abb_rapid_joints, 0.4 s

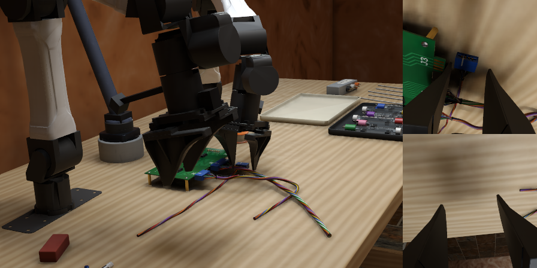R joints -4 -1 108 62 89 -5, 330 -323 109, 20 -1 -98, 0 100 -1, 64. L joints 50 28 93 52 77 -37, 299 1 15, -9 -24 -97, 100 3 -9, 43. Camera 764 -1059 400, -45 85 -27, 89 45 -5
T_ROB_R: MoveAbsJ [-4.4,-1.5,108.0,61.9,89.4,-4.7], vmax, fine, tool0;
T_ROB_R: g_MoveTo 64.3;
T_ROB_L: MoveAbsJ [49.7,28.0,92.8,51.7,77.3,-37.4], vmax, fine, tool0;
T_ROB_L: g_MoveTo 43.5;

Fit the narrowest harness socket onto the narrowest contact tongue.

T_ROB_L: MoveAbsJ [50.4,26.5,95.4,48.9,80.0,-36.7], vmax, fine, tool0;
T_ROB_L: g_MoveTo 43.6;
